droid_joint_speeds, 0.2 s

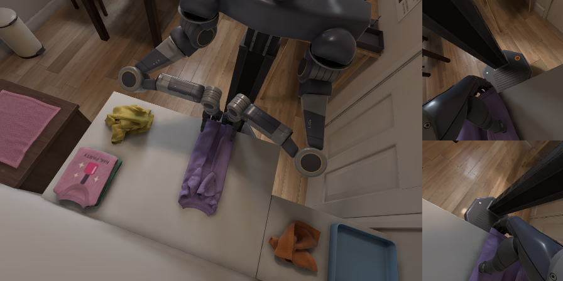R joints 39 58 -116 126 61 -89 -83, 219 -103 793, 42 -2 -91, -91 5 -42, 84, tips 16 -2 125, 21 96 126, 4 98 126, -13 97 122, -28 99 105. L joints 14 64 -110 117 68 -79 -59, 209 26 793, 41 9 -91, 88 20 42, 85, tips 16 3 125, 21 -97 126, 4 -98 126, -13 -97 122, -27 -97 106. Torso joints 547. Base. Camera 657 34 1615, -41 -9 -91, -37 92 7

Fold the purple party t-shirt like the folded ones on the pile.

[-0.03, 0.08, 0.20, 0.01, 0.18, -0.10, -0.05, 0.21, -0.002, 0.024, 0.002, 0.000, -0.017, 0.003, 0.000, -0.016, -0.001, 0.000, -0.011, 0.000, 0.000, -0.016, 0.009, 0.03, 0.09, 0.13, 0.02, 0.14, -0.07, -0.06, 0.17, -0.002, -0.020, 0.000, 0.000, 0.014, -0.003, 0.001, 0.010, -0.003, 0.000, 0.016, 0.000, 0.001, 0.020, 0.011, 0.000, 0.000, 0.000, 0.00]
